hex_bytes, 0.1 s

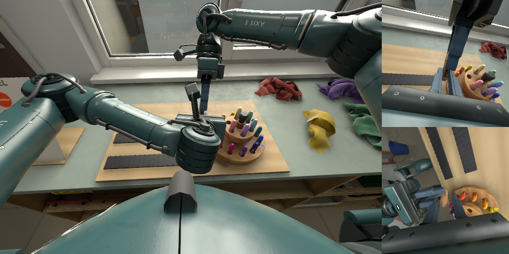R 38 275 328, -7 86 -50, 9 50 86, 29. L 30 297 303, 10 50 86, 99 0 -11, 14. Base. Head -3 49. Camera 467, 0 75 66, 100 0 0

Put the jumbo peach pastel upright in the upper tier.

8057FF800800800800BB7801806803800800800EAB800800800800800
